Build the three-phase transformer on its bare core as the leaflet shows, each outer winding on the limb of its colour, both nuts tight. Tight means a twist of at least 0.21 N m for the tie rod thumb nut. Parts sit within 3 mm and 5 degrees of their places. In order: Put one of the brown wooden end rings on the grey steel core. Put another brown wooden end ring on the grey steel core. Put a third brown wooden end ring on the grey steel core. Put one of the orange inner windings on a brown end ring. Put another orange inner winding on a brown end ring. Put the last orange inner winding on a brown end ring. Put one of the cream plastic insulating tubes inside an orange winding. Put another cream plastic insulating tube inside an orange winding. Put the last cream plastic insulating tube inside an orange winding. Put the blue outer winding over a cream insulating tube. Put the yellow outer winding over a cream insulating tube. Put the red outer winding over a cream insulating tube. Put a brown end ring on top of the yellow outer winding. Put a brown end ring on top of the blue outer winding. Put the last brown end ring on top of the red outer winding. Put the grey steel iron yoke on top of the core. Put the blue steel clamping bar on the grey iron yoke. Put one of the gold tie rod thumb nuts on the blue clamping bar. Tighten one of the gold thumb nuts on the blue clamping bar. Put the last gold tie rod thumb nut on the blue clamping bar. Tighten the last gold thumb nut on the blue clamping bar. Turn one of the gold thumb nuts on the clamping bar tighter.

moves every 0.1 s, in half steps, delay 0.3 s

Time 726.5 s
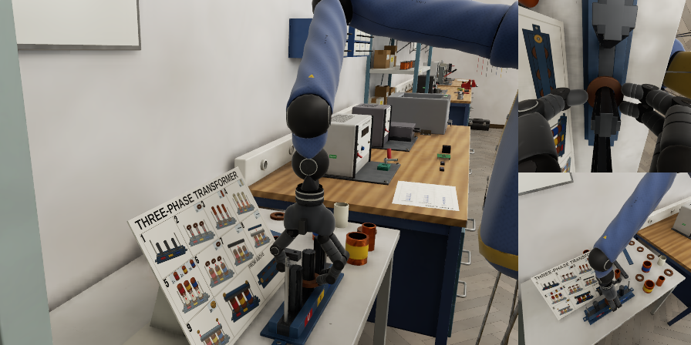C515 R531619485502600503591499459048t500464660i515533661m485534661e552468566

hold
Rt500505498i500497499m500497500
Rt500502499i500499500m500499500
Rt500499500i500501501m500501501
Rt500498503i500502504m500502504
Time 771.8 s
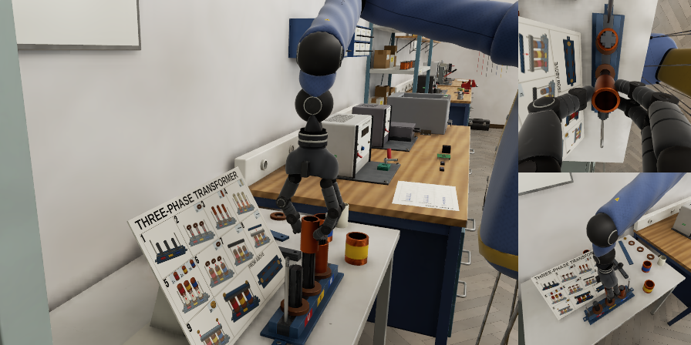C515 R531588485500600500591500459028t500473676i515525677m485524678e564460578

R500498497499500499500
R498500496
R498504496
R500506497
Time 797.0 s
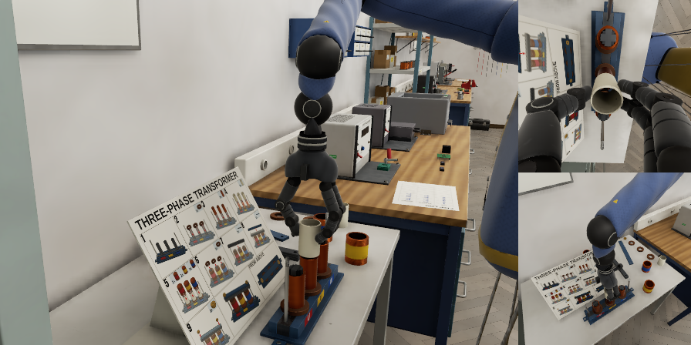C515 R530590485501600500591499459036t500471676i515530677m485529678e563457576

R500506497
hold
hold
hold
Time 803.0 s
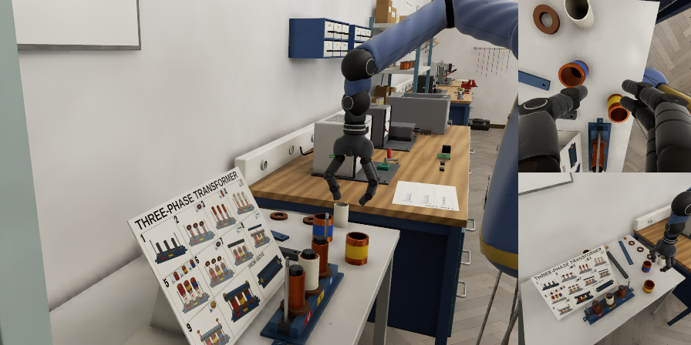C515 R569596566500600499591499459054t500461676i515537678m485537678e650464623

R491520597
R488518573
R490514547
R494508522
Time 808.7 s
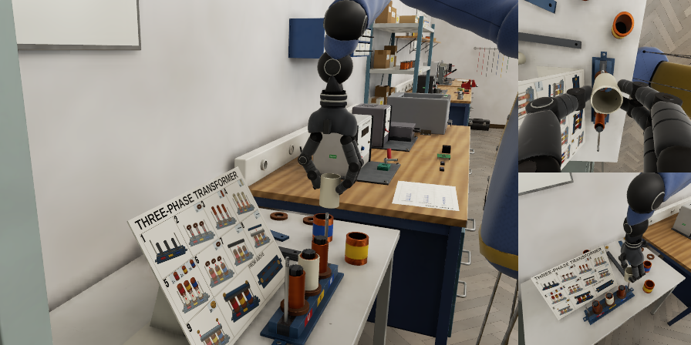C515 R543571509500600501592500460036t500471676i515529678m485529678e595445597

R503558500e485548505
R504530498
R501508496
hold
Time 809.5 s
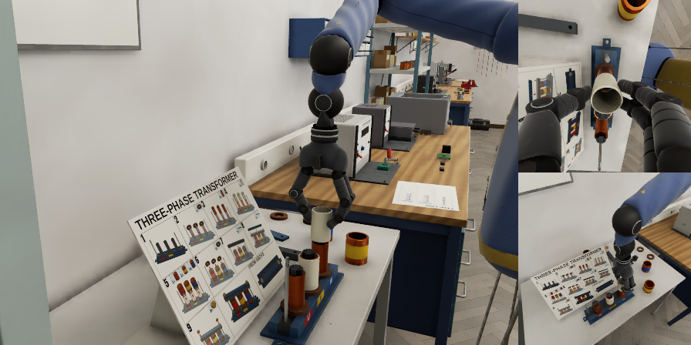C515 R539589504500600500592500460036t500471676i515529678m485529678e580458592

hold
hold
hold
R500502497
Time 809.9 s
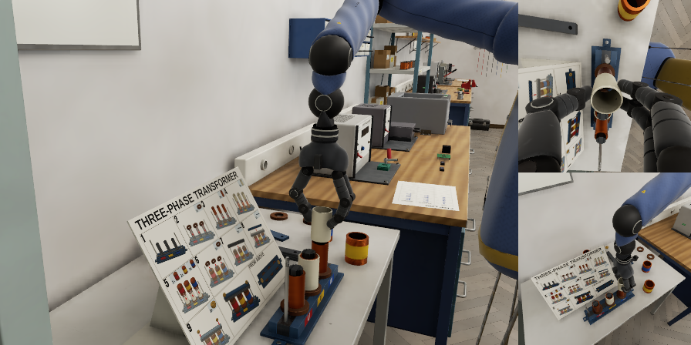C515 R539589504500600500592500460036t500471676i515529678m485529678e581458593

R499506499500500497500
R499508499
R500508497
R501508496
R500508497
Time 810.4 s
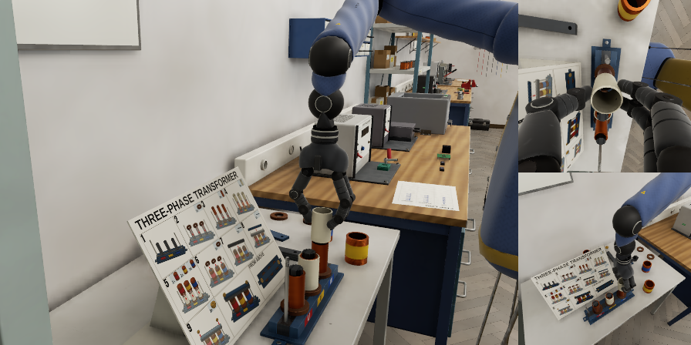C515 R539589504500600500592500460036t500471676i515529678m485529678e580459593

R501506499
hold
hold
hold
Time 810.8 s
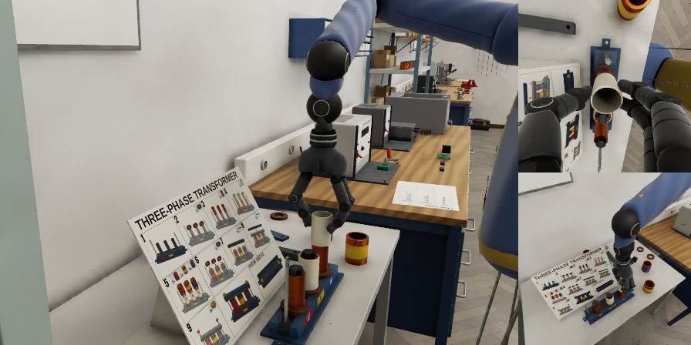C515 R539592504501600500592499460036t500471676i515529678m485529678e580460593

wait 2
R500498494
hold
R498496496501500499500
R500496497
hold
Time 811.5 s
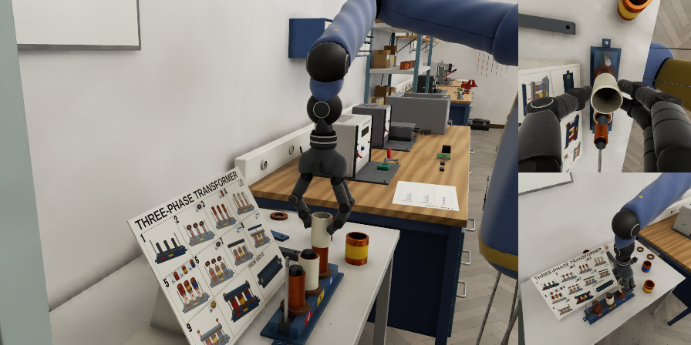C515 R539592504501600500592499460036t500471676i515529678m485529678e579461593

R503502497
R501522499
R500544497
R500560497
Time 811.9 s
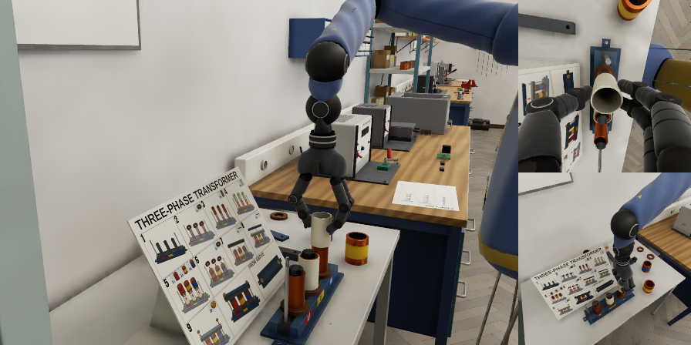C515 R539592504502600500592499460036t500471676i515529678m485529678e579461592

R501564496e486550504
R503554497e490540502
R501538499
R501518496
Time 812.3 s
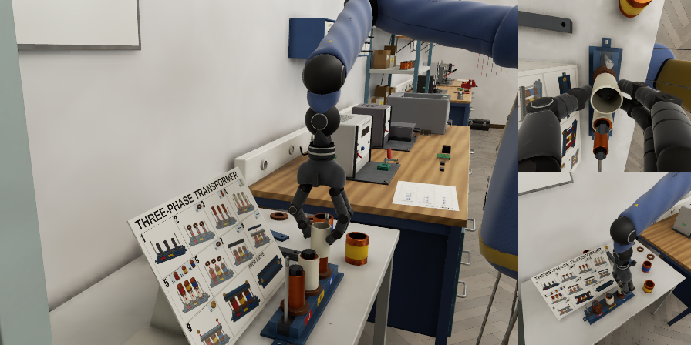C515 R539600504502600500592498460036t500471676i515529678m485529678e577467592

hold
hold
hold
R500498497
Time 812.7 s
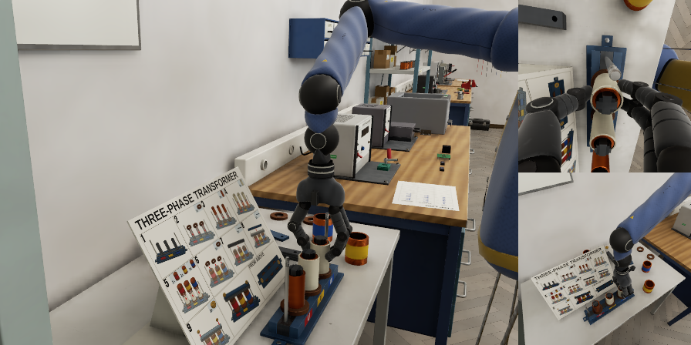C515 R539609504502600500592498460036t500471676i515529678m485529678e574473592

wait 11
Rt500516495i500486496m500486496
Rt500506499i500495499m500494499
R503502497t500499500i500501500m500501500
Rt500498500i500502500m500502500
Rt500497500i500503500m500503500
Rt500497500i500504500m500504500
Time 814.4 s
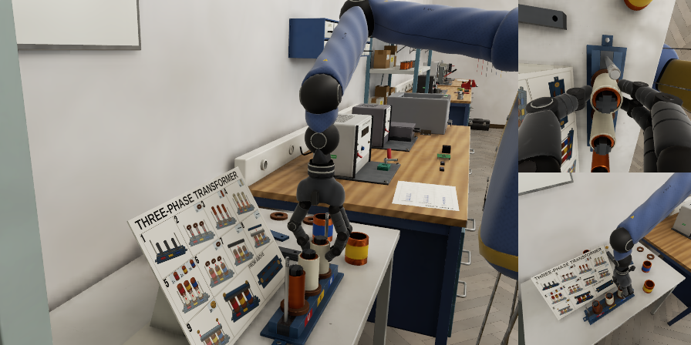C515 R539609504502600500592499460036t500470676i515530678m485529678e574473592

Rt500493500i500506500m500506500
hold
Rt500496500
hold
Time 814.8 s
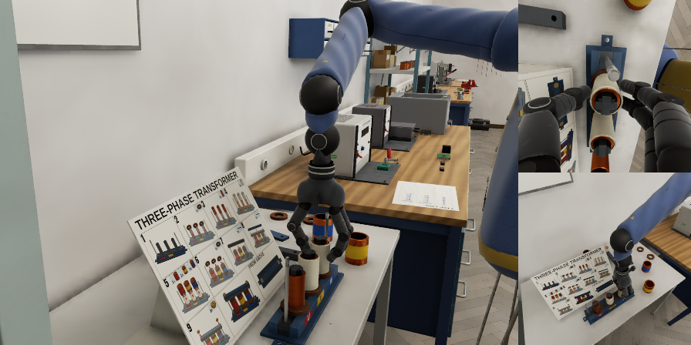C515 R539609504502600500592499460043t500467676i515533678m485533678e574474592

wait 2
R500494497
R500474497
R500448497
R500418497
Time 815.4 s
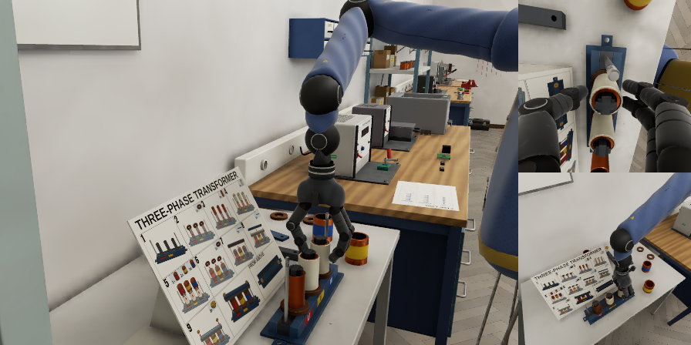C515 R539609504502600500592499460054t500461676i515538678m485537678e574474592

R499400499e531426504
R484394509500500500500e539422505
R467404524e543434509
R450426550e545454516
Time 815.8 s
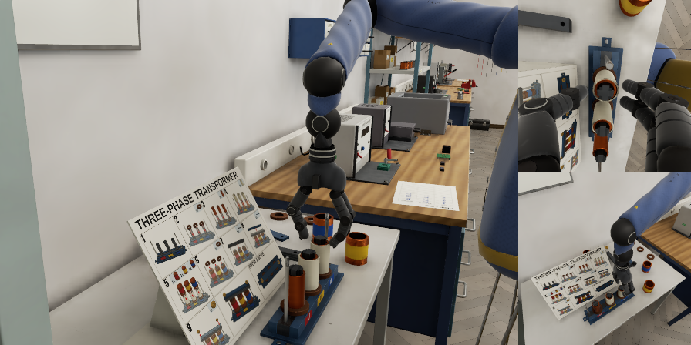C515 R539600504501600500592499460054t500461676i515538678m485537678e577467593

R442454574e544476523
R443480591e543496530
R447494598e541506532
R452502599501500501500e535510526
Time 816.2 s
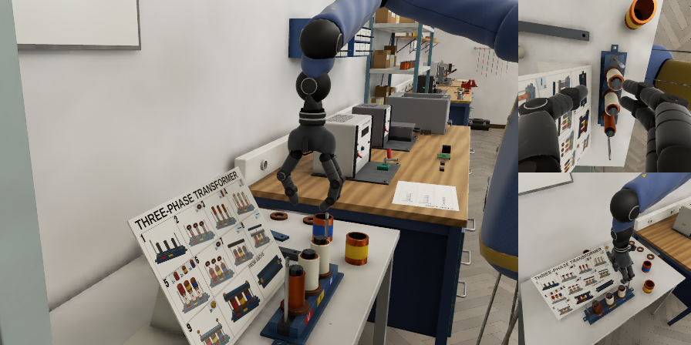C515 R533581510501600500592499460054t500461676i515538678m485537678e585452594

R452506599e530512524
R449512596e519514517
R444518590e506518511
R432526582503500503500e489526503
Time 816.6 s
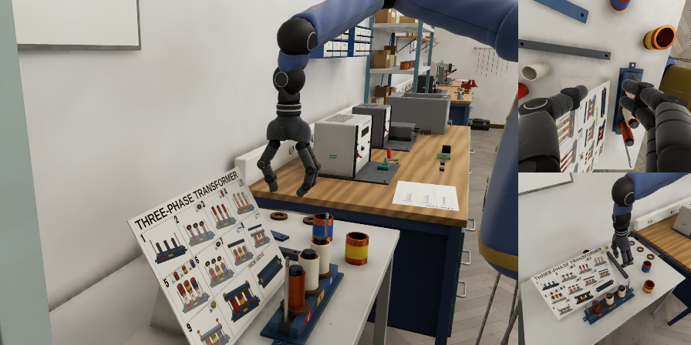C515 R520579533502600499592498460054t500461676i515538678m485537678e593452600

R422530570e473528494
R411536549e451534480
R402538525e432538466
R398538500e422536455
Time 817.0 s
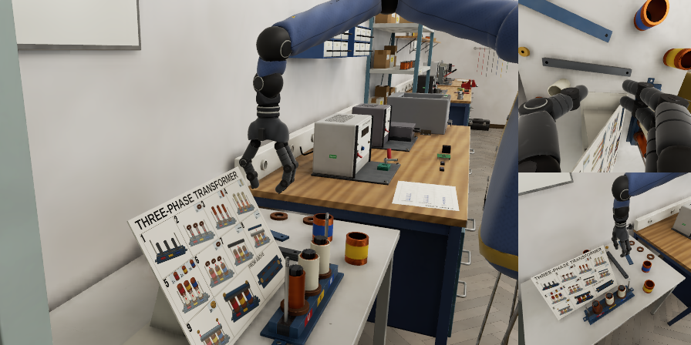C515 R507583551501600499592498460054t500461676i515538678m485537678e595455602

R397542480
R402544466
R410548460
R433546464
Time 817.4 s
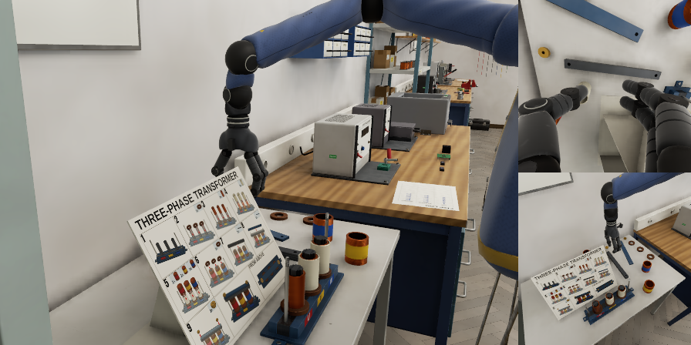C515 R487591556502600499592498460054t500461676i515538678m485537678e582462595

R460542472502500504500
R481524483
R495508490
hold
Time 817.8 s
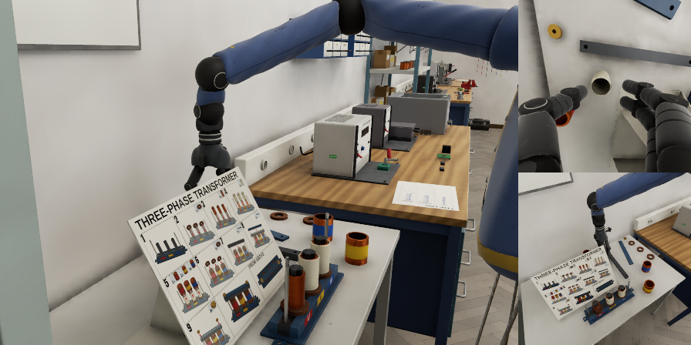C515 R471601550502600499592498460054t500461676i515538678m485537678e566471583

hold
hold
hold
R499506499
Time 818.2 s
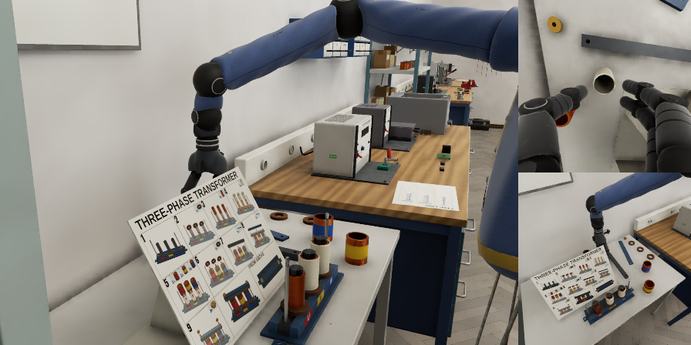C515 R469604549500600500592500460054t500461676i515538678m485537678e564473582

R499518501
R499542501
R500564500e482542490
R501564499e484542491
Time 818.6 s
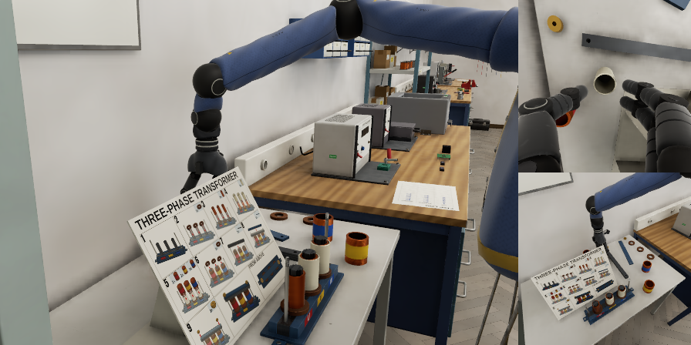C515 R469604549500600500592500460054t500461676i515538678m485537678e564474582

R501546496
R503524497
R503506497
hold
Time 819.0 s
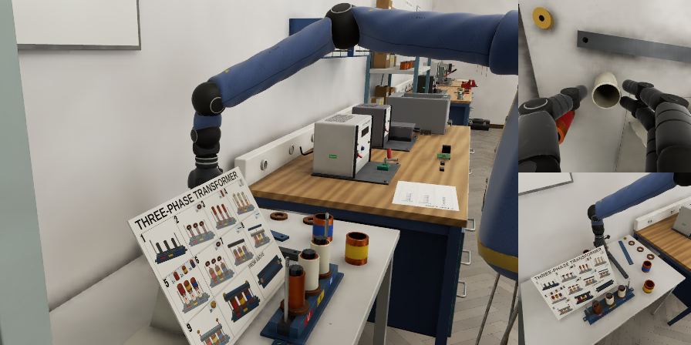C515 R469617549500600500592499460054t500461676i515538678m485537678e561480581

hold
Rt500504500i500496500m500496500
Rt500511500i500488500m500489500
R500498497t500507499i500495499m500495499
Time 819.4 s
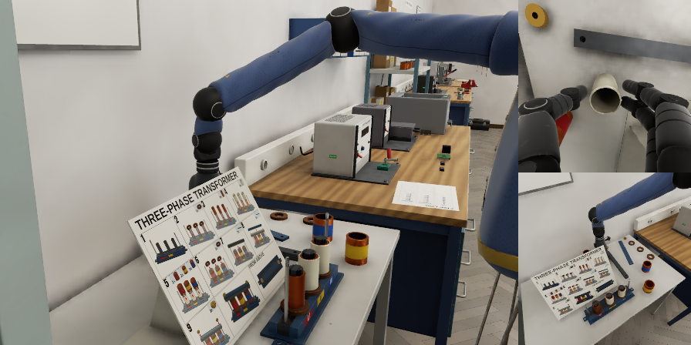C515 R469619549500600500592500460054t500461676i515538678m485537678e561483581

Rt500502500i500499500m500498500
Rt500504499i500497499m500497499
Rt500516495i500487497m500487497
Rt500526491i500479494m500479494
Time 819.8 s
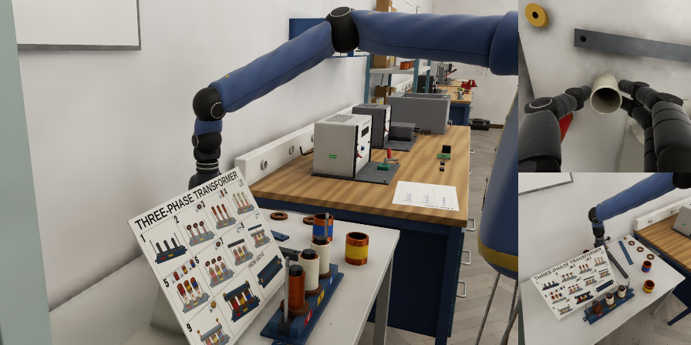C515 R469619549500600500592500460041t500468676i515532677m485531678e561483581

Rt500529489i500478493m500477493
R500492497t500528489
R500470497t500526490i500479494
R500442497t500525491i500480494m500479494
R500412497t500524491m500480494
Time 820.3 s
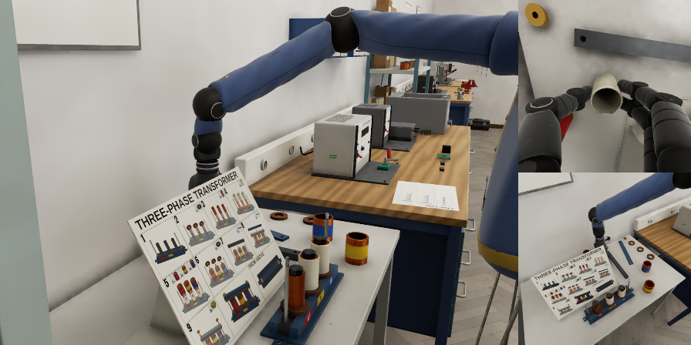C515 R469619549500600500592500460035t500471676i515529677m485529677e561483581

R503394497t500523491i500481494
R500384497t500523492i500482495m500481494
R500384497t500522492e511432491
R500384497
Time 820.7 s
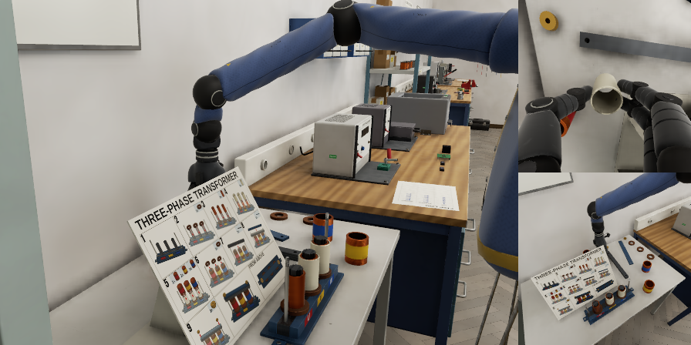C515 R469609549500600500592500460035t500471676i515529677m485529678e563476582

R501380496
R508384497
R520390496
R549408493
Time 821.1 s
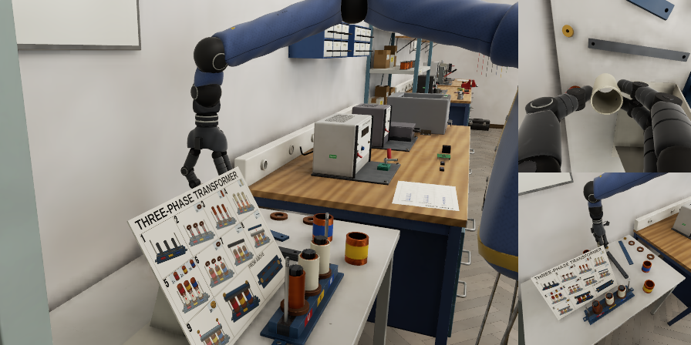C515 R469585549499600500592501460035t500471676i515529677m485529678e567461582

R579428490m500482495e558454531
R600450482e568442529
R605466470e566440522
R604482453e556460521
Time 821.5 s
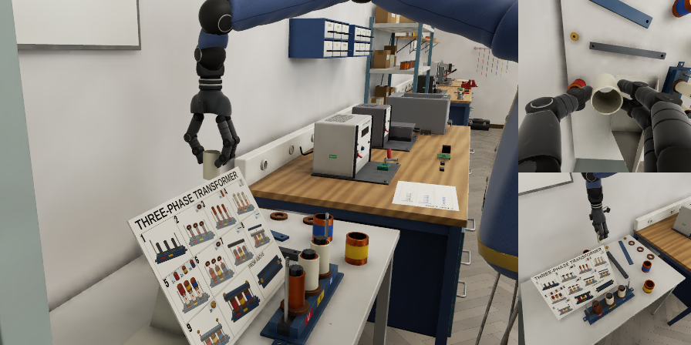C515 R472565549499600500592501460035t500471676i515529677m485529678e575448583

R597494439e542486522
R582508423e519500515
R569516408t500521493i500483495e499506504
R550522397e477512490
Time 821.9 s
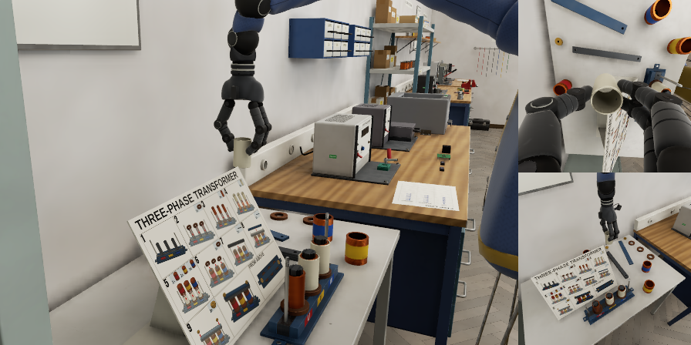C515 R495556544499600501592501460035t500471676i515529677m485529678e589437589

R538526389e461516478
R525528388e449518470
R518530387e438520464
R514534389e435524458
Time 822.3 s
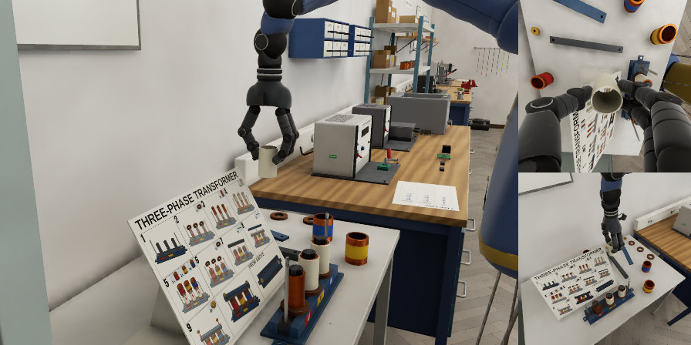C515 R509558529499600501592501460036t500471676i515529677m485529678e590436590

R511534389e432526453
R509536390e432530450
R509538390e430532446
R515544393e433536443
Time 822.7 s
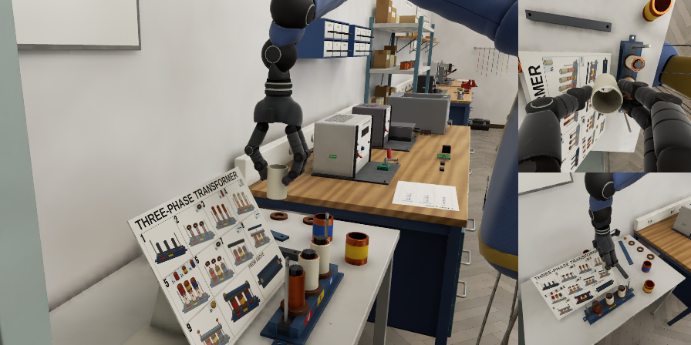C515 R514565504500600501592501460036t500471676i515529677m485529678e578439581

R521546395e436538443
R530552401500502500500e439542445
R532554413e445546451
R524556446e462546471
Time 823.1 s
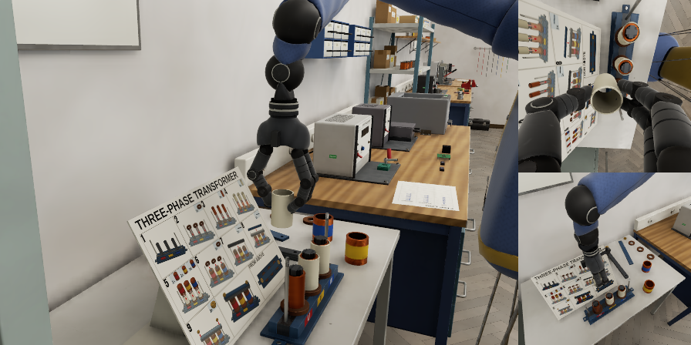C515 R516574482500600501592500460036t500471676i515529677m485529678e563445569

R510550480e478542491
R503530497e492528503
Re499510504
hold
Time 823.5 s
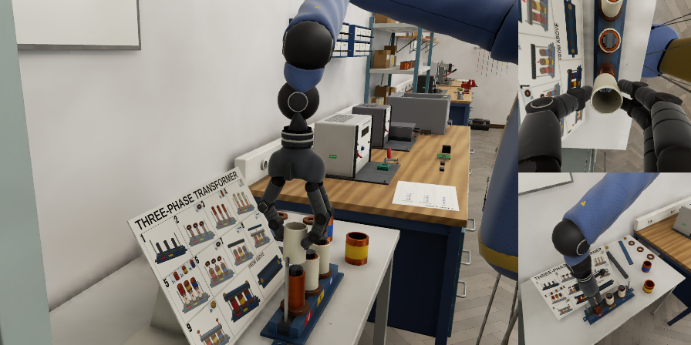C515 R521584466500600501591500459036t500471676i515529677m485529678e551453557

hold
hold
R500502497499500499500
R500506500498500496500
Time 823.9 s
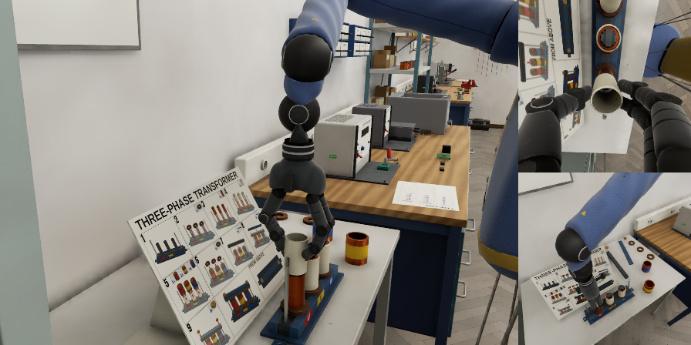C515 R522590465500600501591500459036t500471676i515529677m485529678e550456557

R500508500
R500508500
R501508499
R503506497
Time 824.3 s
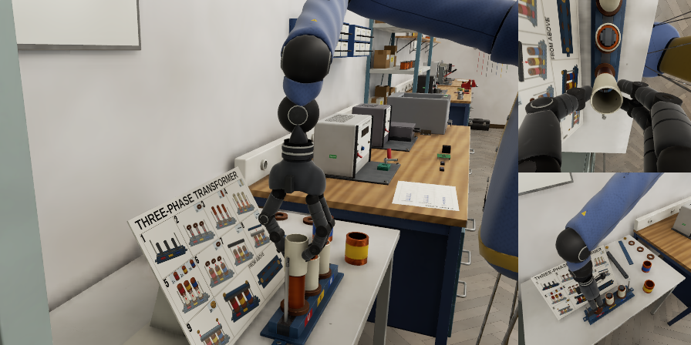C515 R522590465501600500591499459036t500471676i515529677m485529678e550457558

R501502496
R500500497
hold
hold
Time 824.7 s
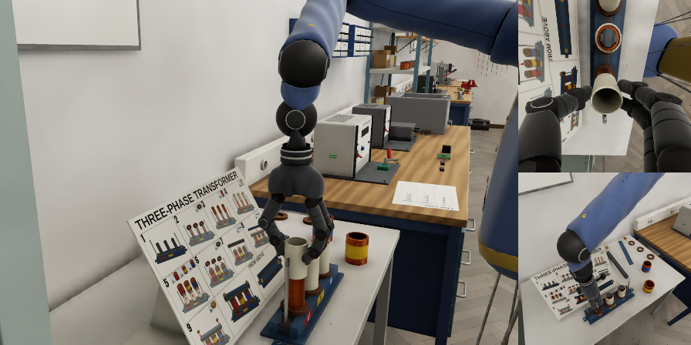C515 R522592465502600500591498459036t500471676i515529677m485529678e550458558

R501522499
R501546499
R503562497
R501562496
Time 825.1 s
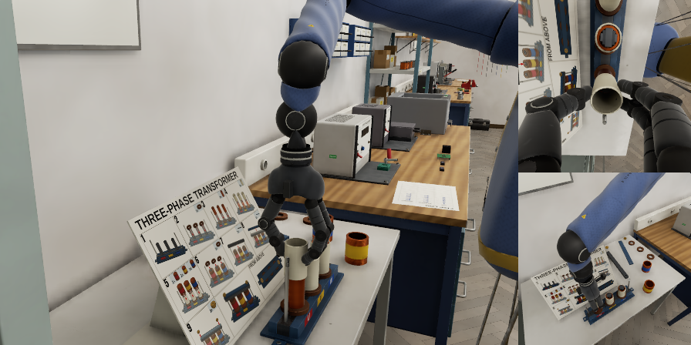C515 R522593466502600500591498459036t500471676i515529677m485529678e550459558

R501554499e489542498
R501538499e495528503
R501518499e499514504
hold
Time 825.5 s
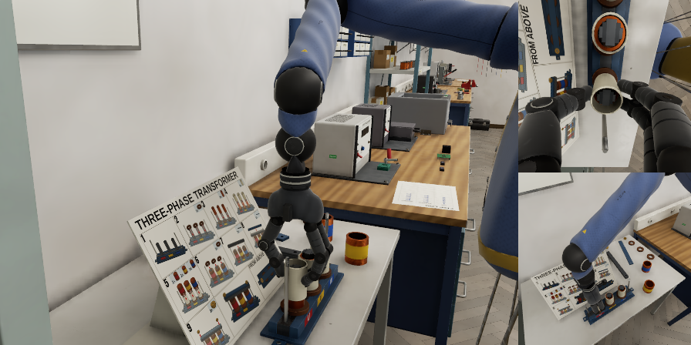C515 R522604466502600500591498459036t500471676i515529677m485529678e547468557

hold
R500498497
hold
hold
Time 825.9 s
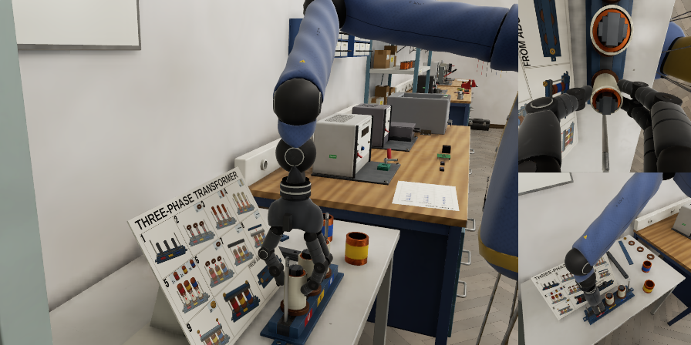C515 R522609466502600499591498459036t500471676i515529677m485529678e546471557

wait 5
Rt500519494m500483495
Rt500509497i500492498m500492498
R501500496t500499500i500500501m500500501
R501502496t500499500i500502500m500502500
Rt500498500i500503500m500503500
Rt500497500i500504500m500504500
Rt500491500i500509500m500509500
R501498499t500486500i500512500m500512500
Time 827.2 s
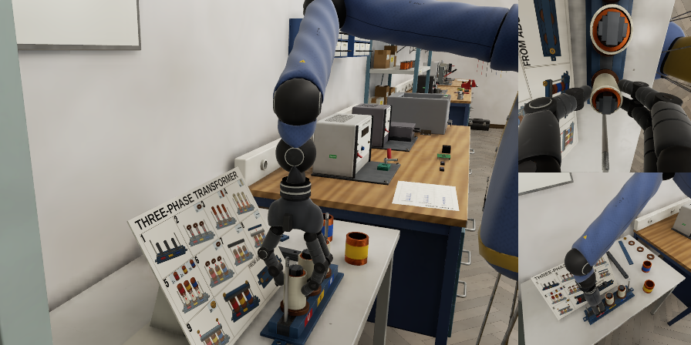C515 R522609466502600500591498459040t500469676i515531678m485531678e546471557

Ri500510500m500510500
Ri500506500
hold
hold
